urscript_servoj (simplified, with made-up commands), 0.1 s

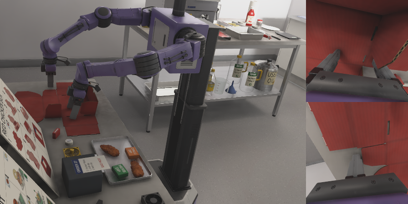R joints 90 12 53 46 -41 -76 50, 639 -162 864, 0 0 -100, 1 100 0, 0. L joints 84 31 72 88 -89 -72 84, 567 123 858, 26 0 -97, 1 100 0, 94. Torso joints 802. Base. Camera 755 1462 1603, -36 -82 -44, -93 34 13
right: servoj([1.5756, 0.2066, 0.9266, 0.8067, -0.7122, -1.3339, 0.8768])
right: rq_move(255)
left: servoj([1.4705, 0.5491, 1.2481, 1.5433, -1.5557, -1.2548, 1.4664])
left: rq_move(1)
set_torso([0.802])
set_base([0.000, 0.000, 0.0000])

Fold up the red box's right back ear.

right: servoj([1.5227, 0.1611, 0.9298, 0.7139, -0.7023, -1.3363, 0.8370])
left: servoj([1.4487, 0.5360, 1.2427, 1.5138, -1.5710, -1.2322, 1.4483])
set_base([0.000, 0.000, -0.0001])
